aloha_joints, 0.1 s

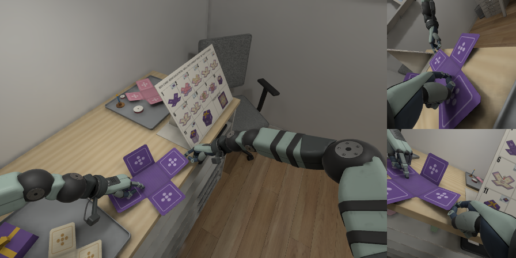R joints 95 14 55 75 11 -23 -56, 525 52 4, -33 28 -90, 61 79 2, 0, tips 28 66 79, 24 92 102, 5 34 54, -8 31 49. L joints 145 83 12 131 30 10 -95, 376 267 5, 1 -1 -100, -77 64 -2, 0, tips 28 -65 79, 24 -95 101, 5 -33 54, -8 -31 50. Torso joints 734. Base. Camera 134 12 608, 69 8 -72, 12 -99 0
[2.526, 1.452, 0.205, 2.287, 0.516, 0.168, -1.667, 0.00, 0.028, -0.065, 0.079, 0.024, -0.095, 0.101, 0.005, -0.033, 0.054, -0.008, -0.031, 0.050, 1.656, 0.253, 0.952, 1.308, 0.199, -0.393, -0.982, 0.00, 0.028, 0.066, 0.079, 0.024, 0.092, 0.102, 0.005, 0.034, 0.054, -0.008, 0.031, 0.049, 0.734, 0.000, 0.000, 0.000]

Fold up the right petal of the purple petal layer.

[2.517, 1.440, 0.206, 2.285, 0.513, 0.168, -1.661, 0.00, 0.028, -0.065, 0.079, 0.025, -0.092, 0.102, 0.005, -0.033, 0.054, -0.008, -0.031, 0.050, 1.671, 0.256, 0.958, 1.342, 0.205, -0.373, -0.969, 0.00, 0.027, 0.065, 0.079, 0.025, 0.091, 0.102, 0.005, 0.033, 0.054, -0.008, 0.032, 0.050, 0.733, 0.000, 0.000, 0.000]
